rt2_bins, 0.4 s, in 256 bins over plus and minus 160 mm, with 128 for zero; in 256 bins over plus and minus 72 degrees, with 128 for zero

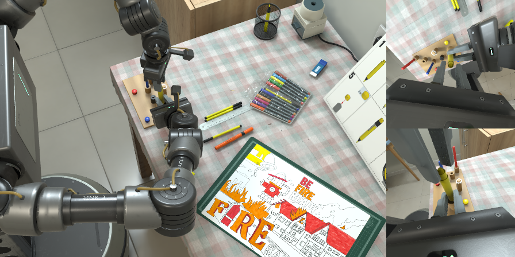R 484 109 831, -17 85 -50, 98 20 0, 15. L 482 117 908, 0 0 -100, -45 -89 0, 24. Base. Camera 398 -760 2107, 10 51 -86, 98 -20 0

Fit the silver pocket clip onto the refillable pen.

0 128 128 128 128 128 128 255 130 136 140 128 128 140 199 128 128 128
